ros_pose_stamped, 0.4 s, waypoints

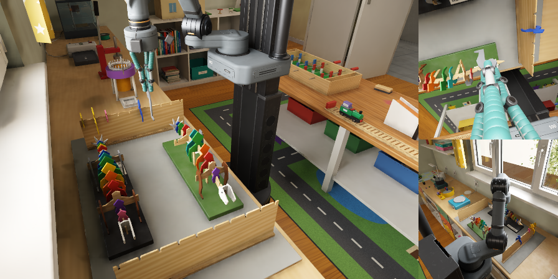R 508 134 309, -1 -2 -100, 43 -90 1, 8. Base. Camera 797 1036 710, -42 -71 -56, -86 51 0
pose: {position: {x: 0.5081, y: 0.1339, z: 0.3087}, orientation: {x: 0.976, y: 0.218, z: -0.006, w: 0.008}}
gripper: {position: 0.0082}
base: {forward: 0.0000, left: 0.0000, turn_left: 0.000}

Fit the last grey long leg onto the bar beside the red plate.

pose: {position: {x: 0.4594, y: 0.2411, z: 0.3076}, orientation: {x: 0.975, y: 0.221, z: -0.011, w: -0.004}}
gripper: {position: 0.0000}
base: {forward: 0.0000, left: 0.0001, turn_left: 0.000}
